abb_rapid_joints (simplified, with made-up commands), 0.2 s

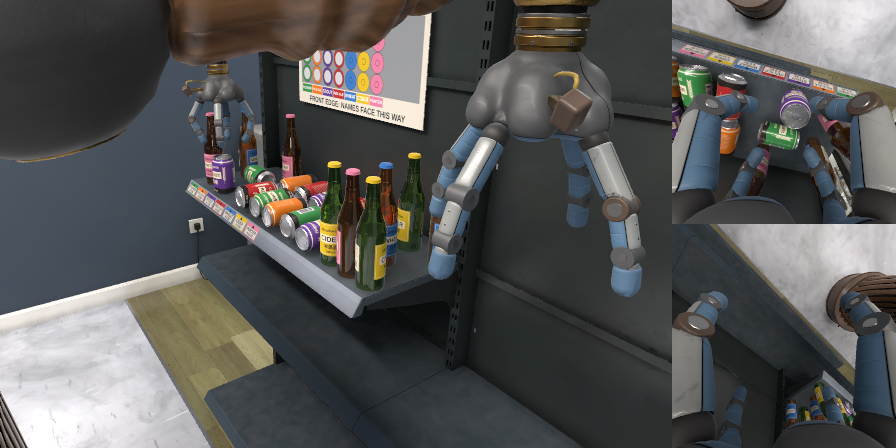R joints 93 90 -79 105 93 -100 -78, 502 -645 299, 0 0 -100, 0 100 0, 195, tips 0 -110 179, 109 0 179, 0 109 179, -109 0 179. L joints 70 99 -103 101 99 -74 -1, 644 463 175, 0 -5 -100, -86 50 -2, 100, tips 0 60 178, 60 0 179, 0 -60 179, -60 0 179. Torso joints 516. Base. Camera 81 -921 502, 53 76 -38, 82 -57 1
T_ROB_R: MoveAbsJ [93.4,90.5,-79.0,105.2,93.4,-100.5,-77.8], v10, fine, tool0;
T_ROB_R: g_MoveTo 195.4;
T_ROB_R: Set_thumb [0.0,-109.6,178.9];
T_ROB_R: Set_index [109.4,0.0,179.0];
T_ROB_R: Set_middle [0.0,109.4,179.0];
T_ROB_R: Set_ring [-109.4,0.0,179.0];
T_ROB_L: MoveAbsJ [69.6,99.0,-102.7,101.3,99.1,-74.4,-1.0], v10, fine, tool0;
T_ROB_L: g_MoveTo 100.1;
T_ROB_L: Set_thumb [0.0,60.1,178.4];
T_ROB_L: Set_index [59.6,-0.2,178.8];
T_ROB_L: Set_middle [0.2,-59.5,178.6];
T_ROB_L: Set_ring [-59.5,-0.4,179.1];
Set_torso [516.5];
Set_base [0.0,0.0,0.0];

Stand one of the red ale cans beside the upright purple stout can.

T_ROB_R: MoveAbsJ [93.3,90.5,-79.0,105.1,93.4,-100.5,-77.8], v10, fine, tool0;
T_ROB_L: MoveAbsJ [67.7,98.9,-103.3,100.0,104.7,-71.9,20.2], v200, fine, tool0;
T_ROB_L: g_MoveTo 107.6;
T_ROB_L: Set_thumb [0.0,63.9,178.5];
T_ROB_L: Set_index [63.9,0.3,178.5];
T_ROB_L: Set_middle [0.2,-63.2,178.7];
T_ROB_L: Set_ring [-63.6,-0.4,178.8];
Set_base [0.0,0.1,0.0];
